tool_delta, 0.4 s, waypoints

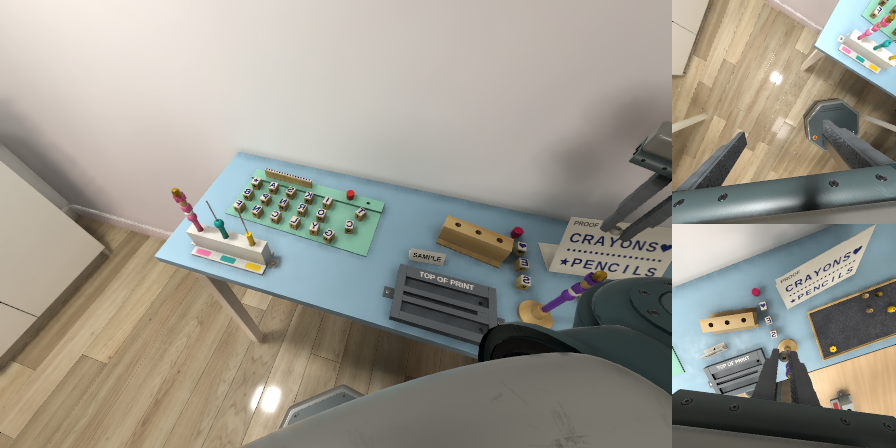R 478 381 281, 1 100 0, 71 -1 -70, 17. L -557 253 117, 0 100 0, 94 0 35, 128. Base. Camera 643, 0 80 60, 100 0 0

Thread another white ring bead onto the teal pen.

R426385498501500497495 L499500500500500500500 B500500500
